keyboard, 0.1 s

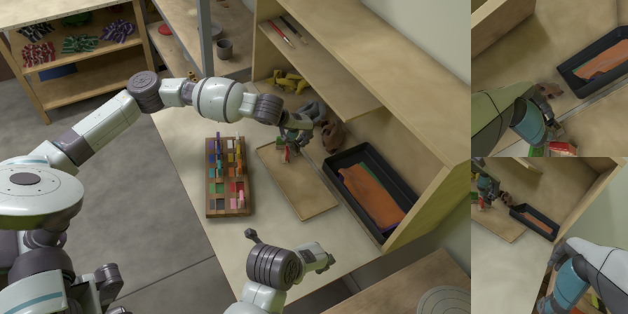R 167 940 339, 0 100 0, 90 0 43, 74, tips 21 10 153, 30 105 154, 5 106 155. L 222 1026 842, 5 100 3, -89 5 -46, 18, tips 21 -39 153, 30 -77 155, 5 -77 155. Base. Camera 1088, 0 80 61, 100 0 0

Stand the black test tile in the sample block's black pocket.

L> x4 thumb 0 -4 0 index 0 4 0 middle 0 4 0
